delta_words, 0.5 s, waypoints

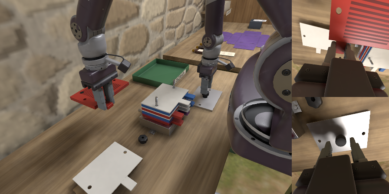R 252 445 714, 1 100 -1, 55 0 84, 50. L -142 317 454, 2 100 -1, 55 0 83, 25. Base. Camera 1324, -3 56 83, 100 6 0

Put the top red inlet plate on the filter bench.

R right 0 L left 59 down 94 near 14 tipleft 1 close 25 B500500500
